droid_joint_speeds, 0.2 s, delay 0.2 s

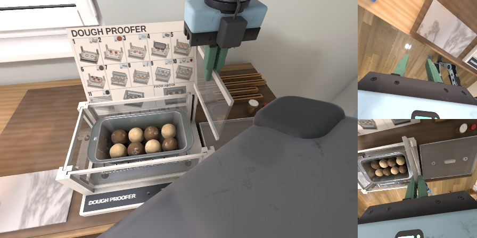R joints 150 61 -96 128 119 -99 91, 350 -257 302, 1 1 -100, -39 -92 -1, 5. L joints 125 78 -87 114 95 -97 27, 432 409 213, 9 -2 -100, -17 -99 0, 45. Torso joints 424. Base. Head -36 52. Camera 165 -43 505, 50 -36 -79, -58 -81 0

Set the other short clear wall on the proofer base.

[-0.04, 0.00, -0.01, 0.02, -0.01, 0.04, 0.07, 1.00, 0.00, 0.01, 0.00, 0.00, 0.00, 0.00, -0.01, 0.59, 0.000, 0.000, 0.000, 0.00, 0.00, 0.00]
